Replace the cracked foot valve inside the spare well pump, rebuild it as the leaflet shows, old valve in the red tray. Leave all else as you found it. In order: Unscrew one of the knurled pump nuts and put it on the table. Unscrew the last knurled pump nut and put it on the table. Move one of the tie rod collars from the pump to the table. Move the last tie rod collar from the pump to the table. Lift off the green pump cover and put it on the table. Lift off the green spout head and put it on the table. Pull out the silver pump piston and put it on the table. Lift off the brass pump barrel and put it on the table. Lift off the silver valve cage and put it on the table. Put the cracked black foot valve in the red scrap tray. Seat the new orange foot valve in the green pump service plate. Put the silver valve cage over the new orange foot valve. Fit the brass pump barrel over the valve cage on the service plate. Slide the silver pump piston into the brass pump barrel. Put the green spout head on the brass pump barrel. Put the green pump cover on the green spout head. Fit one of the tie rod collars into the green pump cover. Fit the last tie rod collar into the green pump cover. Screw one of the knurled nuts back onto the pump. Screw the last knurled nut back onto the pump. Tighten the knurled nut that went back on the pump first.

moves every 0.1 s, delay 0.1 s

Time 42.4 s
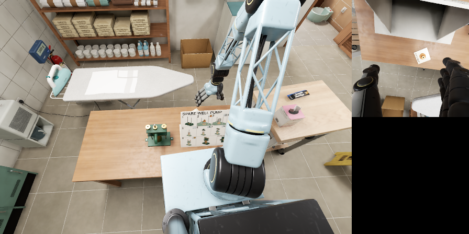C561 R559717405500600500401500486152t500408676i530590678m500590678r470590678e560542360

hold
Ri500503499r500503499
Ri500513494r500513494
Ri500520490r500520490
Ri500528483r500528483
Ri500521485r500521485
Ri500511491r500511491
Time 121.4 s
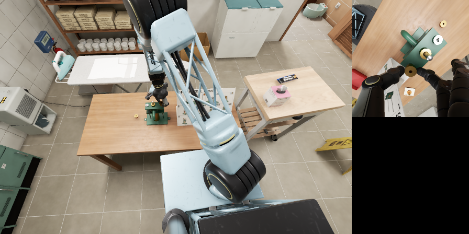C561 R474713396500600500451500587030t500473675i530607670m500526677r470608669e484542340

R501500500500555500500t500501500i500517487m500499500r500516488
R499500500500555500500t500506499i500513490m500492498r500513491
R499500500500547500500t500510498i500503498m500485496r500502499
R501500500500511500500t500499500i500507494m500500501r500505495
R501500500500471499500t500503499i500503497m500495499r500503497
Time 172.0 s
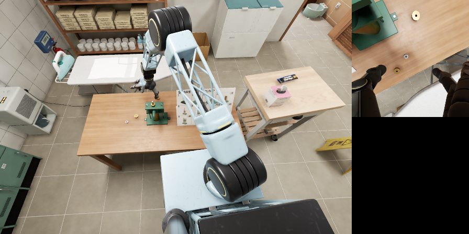C561 R444730432482598509412480543116t500427676i530625657m500566678r470624657e494567367

R513470484497514497500t500508500m500488501e490470475
R515471479497515497500t500509500m500488500e488470472
R516472477497515497500t500509500m500489500
R517473475497515497500t500509500m500489500
R517475474496516497500t500509500m500489500
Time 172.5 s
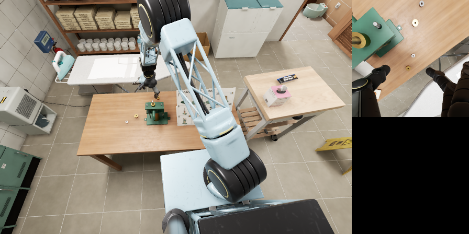C561 R452715422488599508424486564087t500438676i530625657m500548678r470624657e491551353

R515478472496516496500t500509500m500488500
R512483470497515496500t500509500m500488500
R509488467497515496500t500509500m500495500
R507492466497514497500t500510500m500495500
R504497467497513497500t500511500m500496500
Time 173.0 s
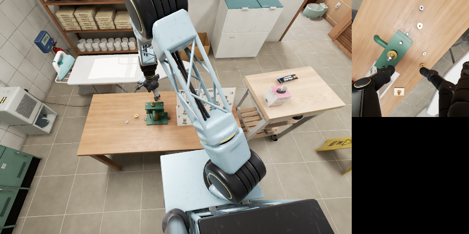C561 R459705407495600505445493583060t500450676i530625657m500534678r470624657e486541340

R502500471497512497500t500512500
R501505480498508498500t500512500
R501506491t500502499m500496499
R501507496t500505498i500497503m500491497r500496504
R500505498t500503500i500500499m500501500r500501500
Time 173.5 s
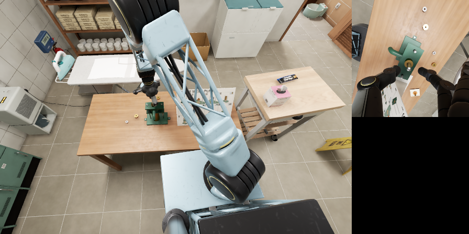C561 R460706396499600503457497590042t500463676i530625657m500528678r470624657e482540335

Rt500502500i500500499m500500501r500501500
R500501500500501500500t500506499i500498502m500495499r500498501
Rt500502500i500502499m500503500r500500499
hold
Rt500500501m500506501
